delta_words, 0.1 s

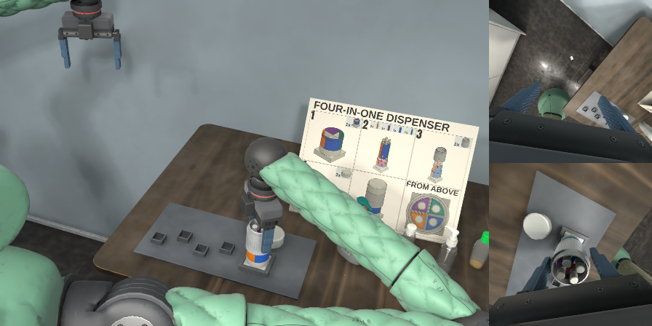R 78 817 899, 0 100 0, 33 0 -94, 72. L -341 566 1220, 0 100 0, 100 0 6, 110. Camera 1661, 3 57 82, 100 -5 0

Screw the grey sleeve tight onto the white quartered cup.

R up 1 ccw 11 close 17 L right 0
